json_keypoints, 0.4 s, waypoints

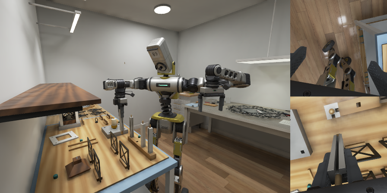R 432 -181 216, 0 1 -100, 50 87 1, 22. L 328 350 291, 0 0 -100, 56 -83 0, 110. Base. Camera 1116 346 486, -88 -44 -17, -45 89 -1
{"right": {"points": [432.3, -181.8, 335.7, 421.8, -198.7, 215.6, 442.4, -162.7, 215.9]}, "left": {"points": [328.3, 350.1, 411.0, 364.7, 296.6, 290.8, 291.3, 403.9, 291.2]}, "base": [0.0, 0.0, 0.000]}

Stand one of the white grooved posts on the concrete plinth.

{"right": {"points": [402.7, -336.3, 338.5, 397.5, -344.9, 218.5, 407.4, -327.5, 218.5]}, "left": {"points": [328.2, 350.0, 411.0, 364.6, 296.6, 290.8, 291.2, 403.9, 291.3]}, "base": [0.0, 0.1, 0.000]}
